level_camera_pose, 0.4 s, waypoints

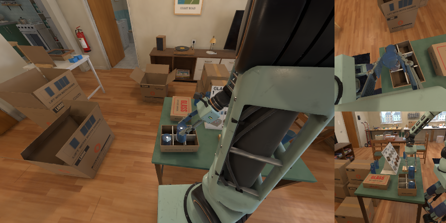R 81 461 339, -62 78 -3, 2 5 100, 52. Base. Camera 666, 0 72 70, 100 0 0
R520615335438578497502505600052 B500500500

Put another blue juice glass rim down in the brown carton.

R519618335435576499501503600040
